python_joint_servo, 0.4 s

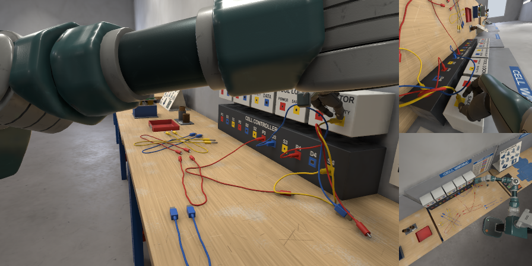R joints -23 101 22 91 97 -32 -57, 598 -507 223, 54 -50 -68, 68 74 0, 5, tips 17 34 123, 16 65 126, 7 45 63, -10 42 56, -22 41 51. Torso joints 611. Base. Camera -126 -492 339, 86 43 -25, 45 -89 1
arm.servo_j([-0.399, 1.768, 0.389, 1.584, 1.697, -0.552, -0.999])
arm.gripper.move(0.005)
arm.move_thumb(0.017, 0.034, 0.123)
arm.move_index(0.016, 0.065, 0.126)
arm.move_middle(0.007, 0.045, 0.063)
arm.move_ring(-0.010, 0.042, 0.056)
arm.move_little(-0.022, 0.041, 0.051)
torso.move(0.611)
base.move(0.000, 0.000, 0.000)

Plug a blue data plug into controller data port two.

arm.servo_j([-0.040, 1.569, 0.399, 1.865, 1.408, -0.948, -0.763])
arm.gripper.move(0.013)
arm.move_thumb(0.016, 0.028, 0.124)
arm.move_index(0.015, 0.067, 0.126)
arm.move_middle(0.007, 0.044, 0.073)
arm.move_ring(-0.010, 0.040, 0.062)
arm.move_little(-0.022, 0.041, 0.056)
